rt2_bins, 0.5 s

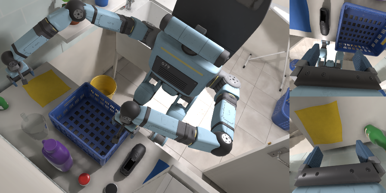R 670 -666 1062, -5 1 -100, 99 -11 -5, 94. L 607 -13 1248, 0 0 -100, 0 -100 0, 94. Camera 935 116 2107, -52 -15 -84, -56 80 20

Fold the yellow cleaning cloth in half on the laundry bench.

0 132 129 124 128 127 126 0 128 128 127 128 128 128 0
